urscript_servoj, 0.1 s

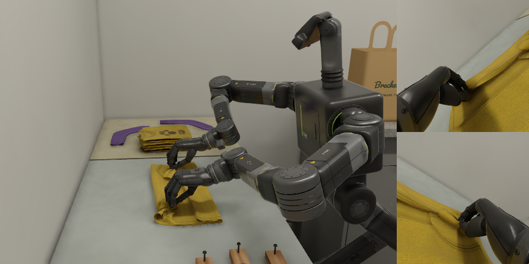R joints 98 40 -110 126 12 -87 110, 530 -130 37, 47 0 -89, 88 -14 46, 0, tips 14 49 120, 20 57 126, 3 57 125, -13 51 122, -28 53 109. L joints 88 43 -99 123 9 -75 90, 548 113 35, 46 0 -89, -88 11 -46, 0, tips 16 -44 122, 22 -57 126, 4 -53 124, -13 -51 122, -28 -52 110. Torso joints 190. Base. Camera 607 1147 587, -12 -94 -31, -99 12 1
servoj([1.7027, 0.6955, -1.9185, 2.2043, 0.2106, -1.5121, 1.9246]) # right
rq_move(255) # right
set_thumb([0.014, 0.049, 0.120]) # right
set_index([0.020, 0.057, 0.126]) # right
set_middle([0.003, 0.057, 0.125]) # right
set_ring([-0.013, 0.051, 0.122]) # right
set_little([-0.028, 0.053, 0.109]) # right
servoj([1.5429, 0.7475, -1.7233, 2.1419, 0.1545, -1.3097, 1.5675]) # left
rq_move(255) # left
set_thumb([0.016, -0.044, 0.122]) # left
set_index([0.022, -0.057, 0.126]) # left
set_middle([0.004, -0.053, 0.124]) # left
set_ring([-0.013, -0.051, 0.122]) # left
set_little([-0.028, -0.052, 0.110]) # left
set_torso([0.190])
set_base([0.000, 0.000, 0.0000])

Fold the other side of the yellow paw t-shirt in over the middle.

servoj([1.7001, 0.6919, -1.9184, 2.2025, 0.2096, -1.5155, 1.9257]) # right
set_thumb([0.021, 0.077, 0.103]) # right
set_index([0.020, 0.034, 0.114]) # right
set_middle([0.005, 0.045, 0.119]) # right
set_ring([-0.013, 0.050, 0.122]) # right
servoj([1.5378, 0.7494, -1.7254, 2.1467, 0.1420, -1.3133, 1.5721]) # left
rq_move(254) # left
set_thumb([0.018, -0.060, 0.115]) # left
set_index([0.020, -0.044, 0.121]) # left
set_middle([0.004, -0.051, 0.123]) # left
